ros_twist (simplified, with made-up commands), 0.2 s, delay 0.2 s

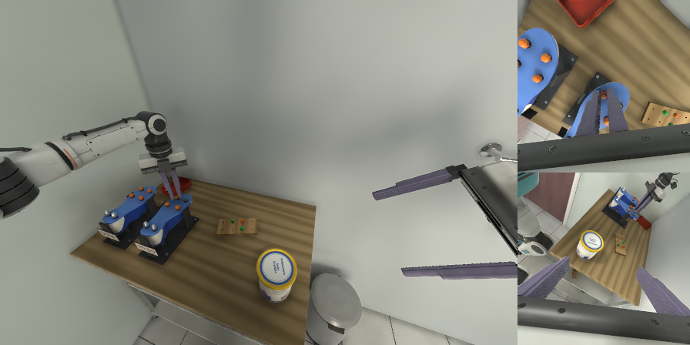R 424 -170 271, 8 78 -62, 91 20 36, 128. L 556 427 121, 0 0 -100, 64 -77 0, 13. Base. Camera 156 21 538, 81 20 -55, 24 -97 0

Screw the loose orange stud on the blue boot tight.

right_twist: {linear: {x: 0.000, y: 0.000, z: 0.000}, angular: {x: 0.00, y: 0.00, z: 0.00}}
right_gripper: {position: 0.128}
left_twist: {linear: {x: 0.000, y: 0.000, z: 0.000}, angular: {x: 0.00, y: 0.00, z: 0.00}}
left_gripper: {position: 0.023}
cmd_vel: {linear: {x: 0.000, y: 0.000}, angular: {z: 0.00}}
